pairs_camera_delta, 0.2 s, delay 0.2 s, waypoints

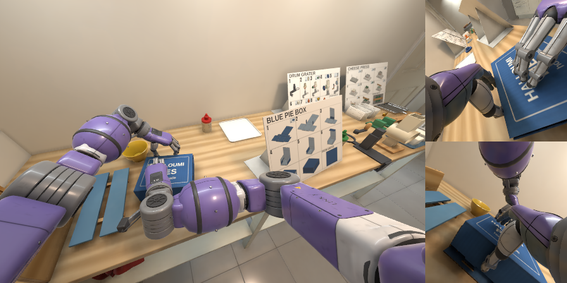R -196 139 509, -17 38 91, -31 -90 31, 96, tips 15 -13 122, 21 106 124, 4 106 125, -13 107 122. L -199 62 617, 0 75 66, -98 13 -14, 51, tips 15 -14 124, 21 -80 125, 4 -80 125, -13 -81 122. Base. Camera 508, 0 -75 -66

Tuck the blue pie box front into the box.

R: position x=+0 y=-2 z=+3 rotation rx=+0.7 ry=+0.0 rz=+0.0 grip=-7 thumb thumb_x=-4 thumb_y=+6 thumb_z=+1 middle middle_x=+0 middle_y=+0 middle_z=-1 | L: position x=+0 y=+1 z=-1 rotation rx=-0.1 ry=+0.1 rz=+0.0 grip=+1 thumb thumb_x=+3 thumb_y=+1 thumb_z=+1 index index_x=+1 index_y=+0 index_z=+0 middle middle_x=+0 middle_y=+0 middle_z=+0 ring ring_x=+1 ring_y=+0 ring_z=+0 | base forward=+0 left=+0 turn_left=+0.0
